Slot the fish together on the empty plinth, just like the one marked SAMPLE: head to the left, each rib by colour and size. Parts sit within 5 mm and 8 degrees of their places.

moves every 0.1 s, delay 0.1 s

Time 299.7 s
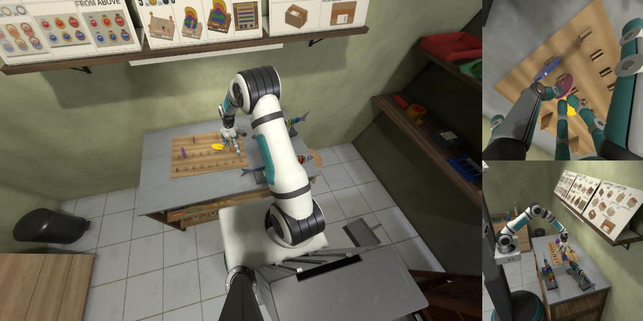C559 R483702405500600500402500482013t500486646i612463629m509512647r491512647l389464631e510565340 E486559

hold
hold
R501500500t500501500m499498500r501499500
R501501500t500504500m497495500r503496500
R501500499
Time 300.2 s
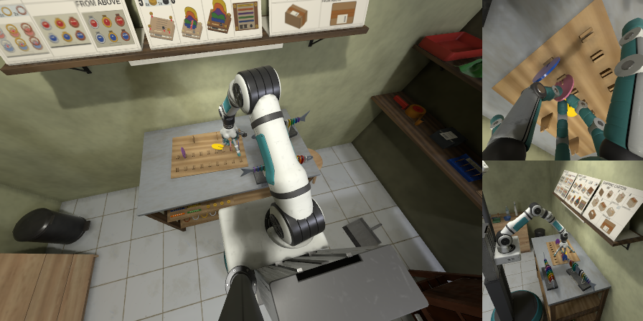C559 R483703405500600500402500482010t500487646i612463629m508511647r492511647l389464631e510566341 E486559

R501498499t500504501m496495500r503496500
R501498499t500504500m495494501r504496499
Rt500505500m495494501r505495501
Rt500502499r505495501
Rt500504497i499501502m495495494r504497496l499500499
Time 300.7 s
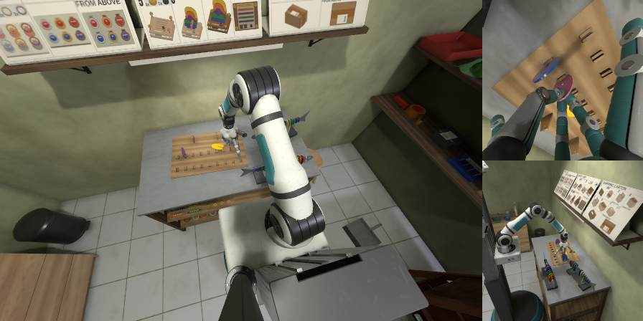C559 R483703405500600500402500482002t500491648i612463629m506507651r493507650l389464631e510565341 E486559

R501497499t500507495i495502504m493493492r505495493l503501502
R501493499i494502505l506502505
R501488499i494502505l507502506
R501484499t500506497i494502505m494493495l505502504
R501483500t500505497i494502505
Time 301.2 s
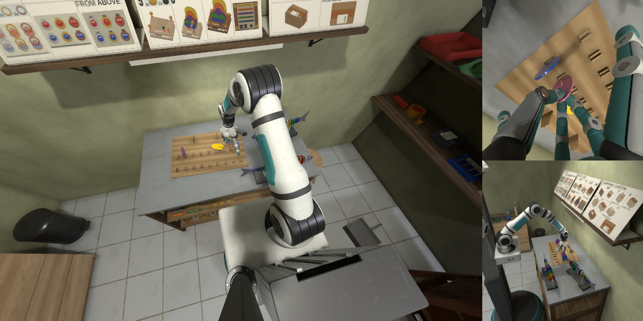C559 R483698404500600500402500482001t500492646i606466635m506507648r493507647l398467638e511563339 E486559

R501484500i494502504l502501501
R501490499i494502504
Ri494502504l502501501
R501499500i493502504l505502503
Ri493502504l506502503
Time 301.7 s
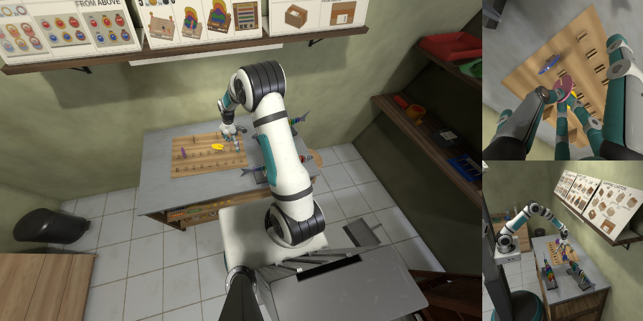C559 R483694405500600500402500482001t500492646i597469641m506507648r493507647l402468640e512560337 E486559

R502497499
R503487499i495502503l504501502
R506476500l505501502
R514468500500499500500
R523464501500497500500
